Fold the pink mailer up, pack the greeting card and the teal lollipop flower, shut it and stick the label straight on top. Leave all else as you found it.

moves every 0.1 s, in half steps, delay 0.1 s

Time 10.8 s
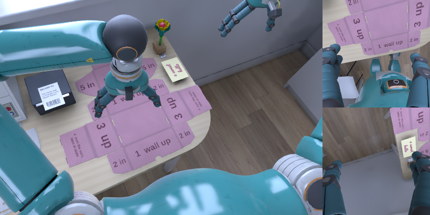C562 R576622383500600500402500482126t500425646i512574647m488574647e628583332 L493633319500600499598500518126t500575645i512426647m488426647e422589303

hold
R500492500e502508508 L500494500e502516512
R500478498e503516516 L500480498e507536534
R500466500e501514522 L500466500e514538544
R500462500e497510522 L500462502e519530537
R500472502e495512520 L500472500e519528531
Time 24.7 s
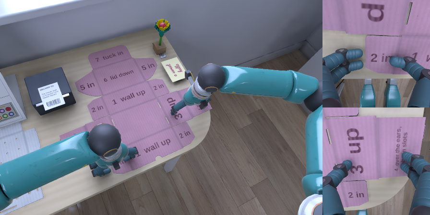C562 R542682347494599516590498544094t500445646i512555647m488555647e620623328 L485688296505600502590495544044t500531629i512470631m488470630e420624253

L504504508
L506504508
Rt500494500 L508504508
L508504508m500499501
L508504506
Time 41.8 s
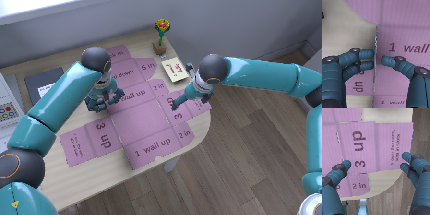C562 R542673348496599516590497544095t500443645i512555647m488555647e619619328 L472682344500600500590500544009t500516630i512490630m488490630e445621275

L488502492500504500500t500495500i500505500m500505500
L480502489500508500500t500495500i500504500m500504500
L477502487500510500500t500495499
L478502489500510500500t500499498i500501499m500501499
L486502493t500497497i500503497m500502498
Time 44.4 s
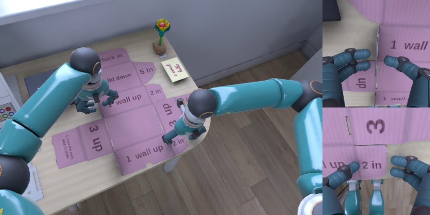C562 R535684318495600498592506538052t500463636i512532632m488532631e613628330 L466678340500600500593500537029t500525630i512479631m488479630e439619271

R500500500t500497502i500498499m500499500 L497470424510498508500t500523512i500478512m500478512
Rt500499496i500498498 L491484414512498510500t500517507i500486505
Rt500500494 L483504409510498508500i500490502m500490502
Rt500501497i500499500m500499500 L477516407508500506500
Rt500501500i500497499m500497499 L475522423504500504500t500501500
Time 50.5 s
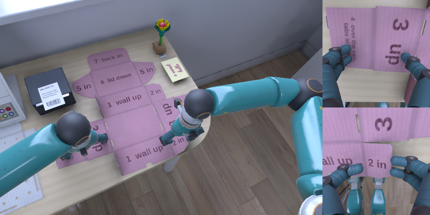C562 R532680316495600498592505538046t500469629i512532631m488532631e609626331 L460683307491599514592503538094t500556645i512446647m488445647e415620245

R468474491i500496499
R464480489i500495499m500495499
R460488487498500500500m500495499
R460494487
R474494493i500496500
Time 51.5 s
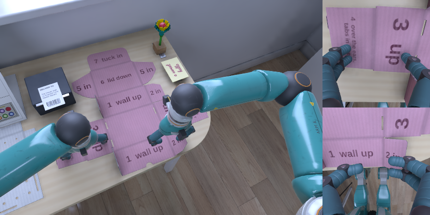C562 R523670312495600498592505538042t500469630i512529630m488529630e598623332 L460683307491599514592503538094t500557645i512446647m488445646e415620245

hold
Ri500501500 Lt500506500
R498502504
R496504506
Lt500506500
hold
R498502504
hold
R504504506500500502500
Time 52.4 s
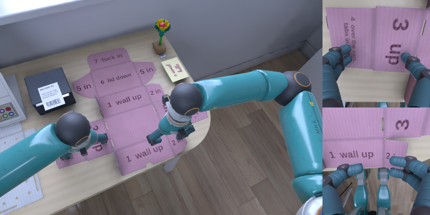C562 R523671313495600498592505538044t500469629i512530630m488530631e598623332 L460683307491599514592503538094t500556646i512446647m488445646e415620245

R526510511497502514500
R547520518491502526500
R551532520487500531500 Lt500505500
R539538517485498533500
R516534511485498533500
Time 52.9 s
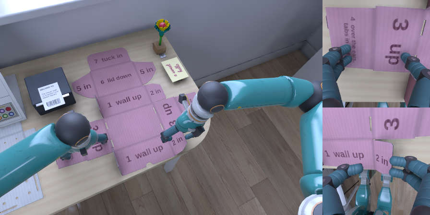C562 R531675316476597491590525537044t500469629i512530630m488530631e616626329 L460683307491599514592503538094t500556646i512446647m488445646e415620245

R498524504489500526500
R482514497
R470506491500500500500
R462492489504500488500e439496526
R458484488507502478500
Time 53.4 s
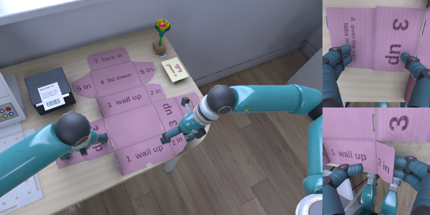C562 R528679315463592486585539535044t500469629i512530630m488530631e626630325 L460683307491599514592503538094t500556646i512446647m488445647e415620245

R453486486511502472500 Lt500506499
R449494484513500469500
R449508484511500470500
R451520486511500472500
R460530487511500474500m500499500 Lm500503502
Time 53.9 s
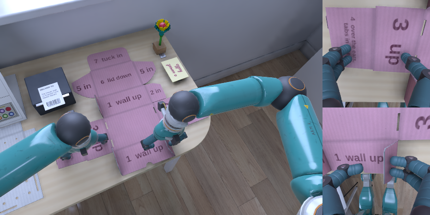C562 R516678310489599496592512537044t500469629i512530630m488531631e598628332 L460683307491599513592503538094t500556645i512446647m488445646e415620245

R468534489509500478500 Lt500505500
R476534493505500484500
R484530499504500490500 Lm500503501
R492518500m500499500
hold
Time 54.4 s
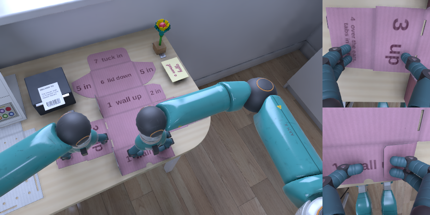C562 R510685308506600502593494537045t500469629i512530630m488531630e578630331 L460683307491599513592503538094t500556645i512446647m488445647e415620245

hold
R506486506496500506500t500506500i500495500m500495500
R516466509494500512500
R533456517495500514500m500495500 Lt500505501
R549464520501500514500t500503500i500495500m500495500
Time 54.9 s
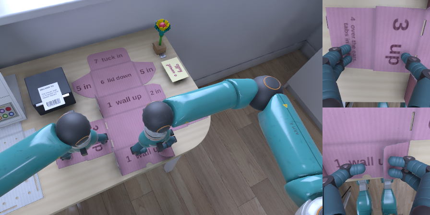C562 R513680309500600501593500538036t500474630i512527630m488527630e582628332 L460683307491599514592503538094t500557645i512446647m488445646e415620245

R557494514535500517500i500496500m500495500
R552522504569500519500t500502500i500496500m500495500e534478501 Lt500505500
R534522499555500516500t500502500i500496501m500495501e508474500 Lt500505500m500504502
R514508501522500507500t500503500i500496501m500495501
R506504506t500503500i500495500m500495500
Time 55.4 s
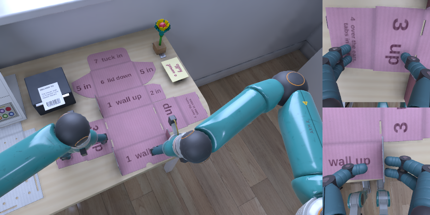C562 R525680311485593535593500538027t500477630i512521631m488520631e595623333 L460683307492599514592503538094t500556646i512446647m488445646e415620244

R504502506t500504500i500495500m500495500
R504502504i500495500m500494500
R504502504t500504500i500495500m500495500
R504502506t500504500i500495500m500495500 Lt500505499
R504502506t500504500i500495500m500494500
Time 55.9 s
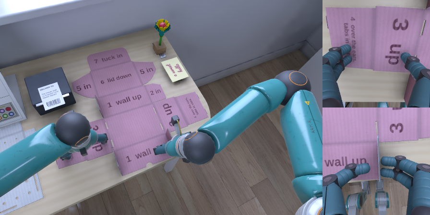C562 R526680312486592535593500538016t500481630i512515631m488513631e597622333 L460683307491599514592503538094t500556646i512446647m488445647e415620245

R504502504t500504500i500495500m500494500
R504500504t500504500i500495500m500494500
R500496508t500505500i500495500m500495500
R496492512498500500500t500505499i500495499m500496499
R493486518t500505499i500496499 Lt500504500
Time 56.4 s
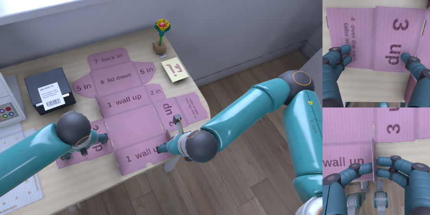C562 R527679313486593535593500538002t500488630i512508631m488506631e599622332 L460683307491599513592503538094t500556645i512446647m488445647e415620245

R491480524498500498500t500500499i500499500
R487480531t500502498i500499499m500496498
R483482537496500498500t500504497i500497498m500495497
R484488541494500498500t500506496i500496497m500494497 Lm500504501
R484492543490502496500
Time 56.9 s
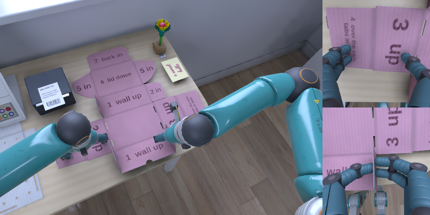C562 R525674319487594532592500538000t500489629i512505630m488505630e600618332 L460683307491599514592503538094t500556645i512446647m488445647e415620245

R484500545471502487500t500506497i500496498
R482508543449500478500
R481512539441500478500 Lt500504501
R485512533445500480500
R489512524457500484500 Lt500503501
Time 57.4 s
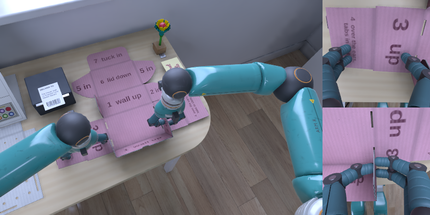C562 R521675329502600496593500538000t500490629i512505630m488504630e596619333 L460683307491599514592503538094t500556645i512446647m488445646e415620245

R491512518470500489500
R494510512484500495500
hold
hold
R498502504t500505497m500496498
Rt500502499i500498499m500498499
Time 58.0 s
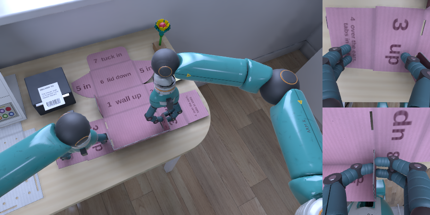C562 R520676331509597478593501538000t500490629i512505630m488504630e589622333 L460683307491599514592503538094t500556646i512446647m488445646e415620245

R496500504t500499500i500501500m500501500 Lt500503500m500505502
R496500504t500498500i500502500m500502500
R498500504500500498500t500497500i500503500m500503500
R500496502502500498500t500496500i500505500m500504500
R500470504508500504500t500490500i500512500m500513500
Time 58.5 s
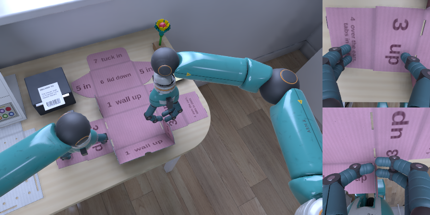C562 R520675331509597478593500538003t500487630i512507630m488507630e589621333 L460683307491599514592503539094t500556646i512446647m488445646e415620245

R504444510514500507500t500483501i500519500m500519500 Lt500503500
R519440521518500509500t500484500i500520500m500520500
R531454531518500511500t500489500
R532480549514502511500
R520504565512502510500
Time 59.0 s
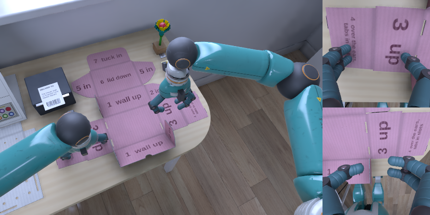C562 R525662336500600493593502538042t500469630i512528630m488528631e597614333 L460683307491599514592503539094t500556646i512446647m488445647e415620245

R501530578508500508500e508506500
R479548585504500506500t500501500 Lt500503500
R465558581
R457562572
R462558555
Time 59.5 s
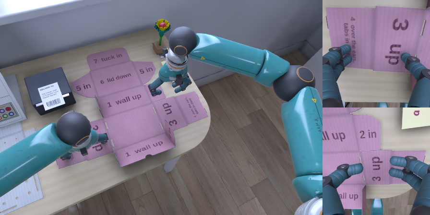C562 R522672357495600497593505537044t500469630i512530630m488530631e596617333 L460683307491599514592503539094t500556645i512446647m488445647e415620245

R471554539
R483548521
R492540508
R498524504
hold
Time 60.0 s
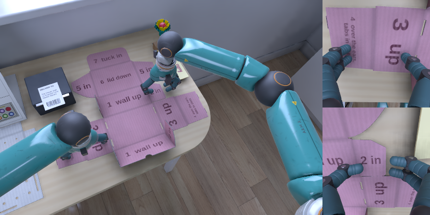C562 R517684364495600498593505537044t500469630i512530630m488530631e587624332 L460683307491599514592503539094t500556645i512446647m488445647e415620245

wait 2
R498504502
R498504500500498500500
R500506496
R502506496 Lm500506502
R502506498 Lt500502500
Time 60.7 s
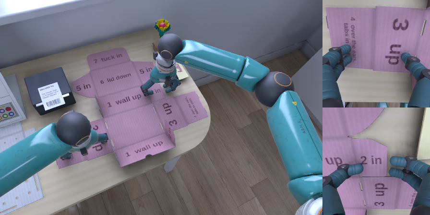C562 R517685363495600498592505538044t500469630i512530630m488530631e587624332 L460683307491599514592503539094t500556645i512446647m488445647e415620245

R500508500
R500510500
R498512502
R498512504
R498502502 Lt500502501m500506501
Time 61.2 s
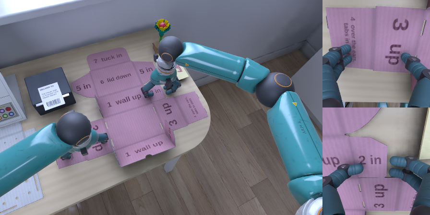C562 R517686362495600498592505538044t500469630i512530630m488529630e588625332 L460683307491599514592503539094t500556645i512446647m488445647e415620245

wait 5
Lm500506502
hold
R498504504
R496504502
R492504500
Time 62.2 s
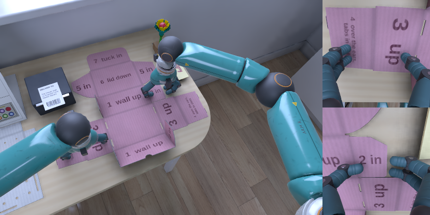C562 R517686362495600498592505538044t500469630i512530630m488530630e588625332 L460683307491599514592503538094t500556646i512446647m488445646e415620245

R490504498
R490504498
R490504498m500501500
R490504500
R490504498
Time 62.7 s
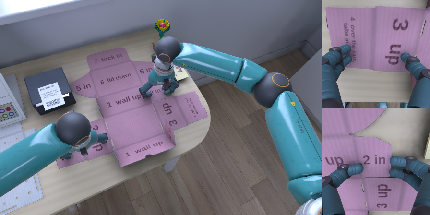C562 R515686362495600498592505538044t500469630i512531630m488531630e586625332 L460683307491599514592503538094t500556646i512446647m488445646e415620245

R498504502i500498500 Lt500502500m500507502
Ri500497500m500497500
hold
Ri500497500
R498504502m500497500
Ri500497500
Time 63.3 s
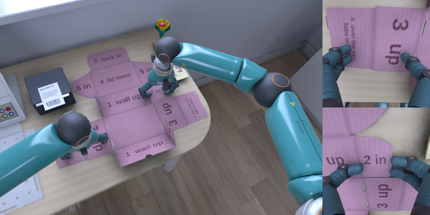C562 R515686361495600498592505538045t500469630i512531631m488531631e586625332 L460683307491599514592503539094t500556645i512446647m488445647e415620245

hold
Lm500507502
R494504500
R494502500
R494498500i500497500m500497500 Lt500501501
R494490500
R492482500
R488474498i500496499
R482470497 Lt500502501
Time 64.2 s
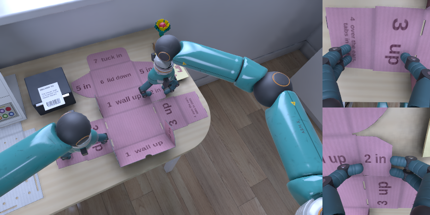C562 R515684361495600498592505538045t500469630i512531631m488531631e586624332 L460683307491599514592503539094t500556646i512446647m488444647e415620245

R476470493m500496499 Lm500508502
R472472491i500496498
R466476489498498500500m500495498 Lm500508501
R460482487i500495498
R457490486 Lt500502500m500508501
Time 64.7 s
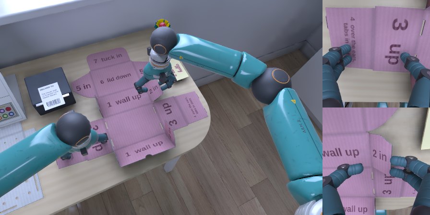C562 R511675360496600498592504538044t500469630i512530630m488531631e582620332 L460683307491599514592503539094t500556646i512446647m488444647e415620245

R462498487 L498534498t500502500
R480494495m500499501
R496488502i500500502
R504488506i500502501m500502501 Lt500501500
Ri500503501m500503501
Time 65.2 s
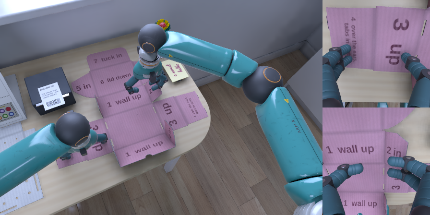C562 R504671357496600498592505539040t500469630i512526629m488527630e576618331 L460683307491599514592503538094t500557646i512446647m488446646e415620245

Lm500507502
hold
R500502504500500502500
R517508517496500512500i500501500 Lt500501500
R537516533491502524500
